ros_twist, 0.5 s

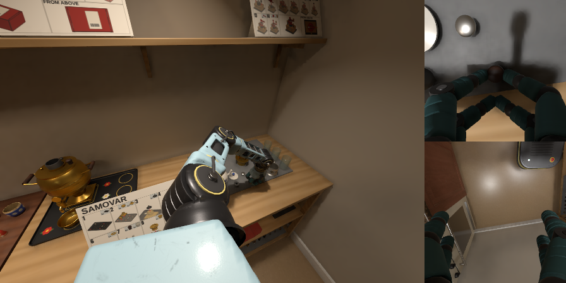R 331 -478 1267, 0 0 -100, 0 100 0, 112, tips 19 -66 131, 19 66 131, -19 66 131, -19 -66 131. L 424 568 830, 0 15 -99, 100 0 0, 15, tips 19 16 130, 19 -15 131, -19 -5 127, -19 6 127. Base. Head 78 36. Camera 71 86 1517, 17 79 -59, 98 -21 0

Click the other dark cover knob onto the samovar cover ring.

right_twist: {linear: {x: 0.000, y: 0.000, z: 0.000}, angular: {x: 0.00, y: 0.00, z: 0.00}}
right_gripper: {position: 0.112}
right_thumb: {thumb_x: 0.000, thumb_y: 0.000, thumb_z: 0.000}
right_index: {index_x: 0.000, index_y: 0.000, index_z: 0.000}
right_middle: {middle_x: 0.000, middle_y: 0.000, middle_z: 0.000}
right_ring: {ring_x: 0.000, ring_y: 0.000, ring_z: 0.000}
left_twist: {linear: {x: -0.001, y: 0.000, z: 0.042}, angular: {x: 0.00, y: 0.00, z: 0.00}}
left_gripper: {position: 0.000}
left_thumb: {thumb_x: -0.002, thumb_y: -0.012, thumb_z: -0.007}
left_index: {index_x: 0.000, index_y: 0.014, index_z: -0.013}
left_middle: {middle_x: 0.000, middle_y: 0.011, middle_z: -0.010}
left_ring: {ring_x: 0.000, ring_y: -0.011, ring_z: -0.010}
cmd_vel: {linear: {x: 0.000, y: 0.000}, angular: {z: 0.000}}
head: {pan: 0.00, tilt: 0.00}
